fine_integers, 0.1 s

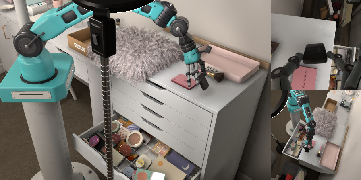R 726 -85 541, 44 -30 -85, -55 -84 1, 45, tips 0 -33 122, 19 79 114, 0 27 123, -19 79 114. Camera 442 -1106 1193, 1 82 -58, 100 -1 0
72608,-8533,54070,27517,-8170,7864,4499,0,-3293,12180,1935,7894,11381,0,2686,12298,-1935,7893,11382

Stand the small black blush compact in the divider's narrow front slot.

67818,-10137,54062,28440,-6317,7836,3004,0,-3040,12159,1935,7900,11375,0,2305,12222,-1935,7899,11375
